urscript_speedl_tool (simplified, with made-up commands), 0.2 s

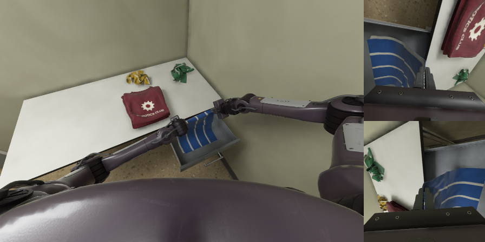R 206 645 494, -25 82 52, 35 58 -74, 2. L -25 647 382, -7 83 55, -47 -52 71, 2. Base. Head 0 57. Camera 1566, 0 84 54, 100 0 0

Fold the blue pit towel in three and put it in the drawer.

right: speedl(in_tool([0.000, -0.033, 0.034, 0.00, 0.00, 0.00]), a=5)
right: rq_move(245)
left: speedl(in_tool([0.000, 0.042, 0.032, 0.01, 0.05, 0.02]), a=5)
left: rq_move(255)
set_base([0.000, 0.000, 0.00])
set_head([0.00, 0.00])
